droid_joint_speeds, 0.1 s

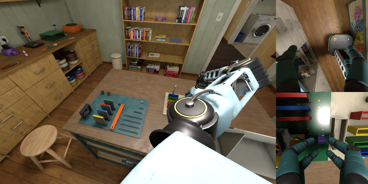R joints 70 115 -122 65 -48 49 92, 74 -727 61, 8 1 -100, 94 33 7, 29, tips 19 -24 130, 19 21 131, -19 18 131, -19 -18 131. L joints 99 104 -96 139 -90 93 -55, 299 357 231, 0 0 -100, 0 -100 0, 112, tips 19 66 131, 19 -66 131, -19 -66 131, -19 66 131. Torso joints 756. Base. Head -55 44. Camera 98 -68 660, 41 -59 -70, -82 -57 0

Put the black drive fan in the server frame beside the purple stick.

[-0.40, 0.29, 0.62, 0.34, -0.24, 0.18, 0.21, 0.78, 0.000, 0.000, 0.000, 0.000, 0.000, 0.000, 0.000, 0.000, 0.000, 0.000, 0.000, 0.000, 0.00, 0.01, 0.00, 0.00, 0.00, 0.00, -0.01, 0.00, 0.000, 0.000, 0.000, 0.000, 0.000, 0.000, 0.000, 0.000, 0.000, 0.000, 0.000, 0.000, 0.001, 0.000, 0.000, 0.00, 0.00, 0.00]
